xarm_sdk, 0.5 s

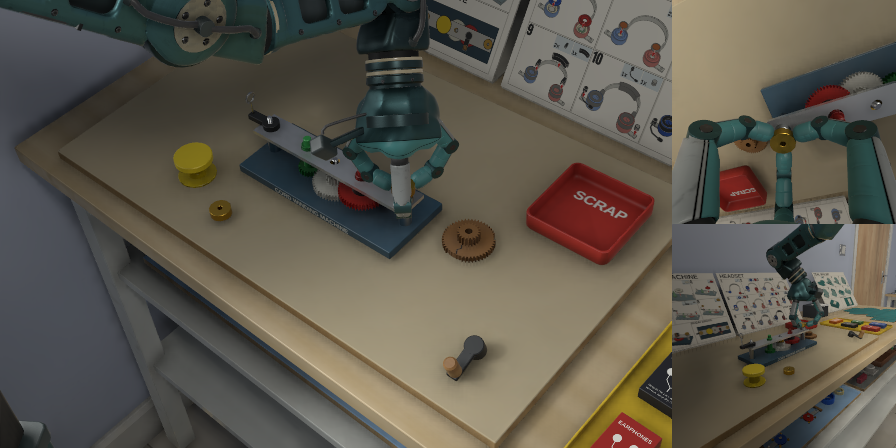R 369 -344 74, 0 -1 -100, 99 12 0, 24, tips 0 -21 136, 17 10 136, -17 10 135. Base. Camera -441 -454 894, 67 16 -72, 13 -99 -9
arm.set_servo_cartesian([369.1, -344.4, 74.2, -179.9, 0.5, 96.7])
arm.set_gripper_position(140)
arm.move_thumb(0.0, -21.4, 136.1)
arm.move_index(17.4, 10.1, 135.5)
arm.move_middle(-17.2, 9.9, 134.8)
base.move(0.0, 0.0, 0.0)

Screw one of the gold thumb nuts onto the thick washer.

arm.set_servo_cartesian([368.7, -343.8, 74.0, -179.8, 0.0, 156.6])
arm.set_gripper_position(155)
arm.move_thumb(0.0, -23.0, 136.1)
arm.move_index(18.3, 11.0, 135.6)
arm.move_middle(-18.2, 10.9, 134.9)
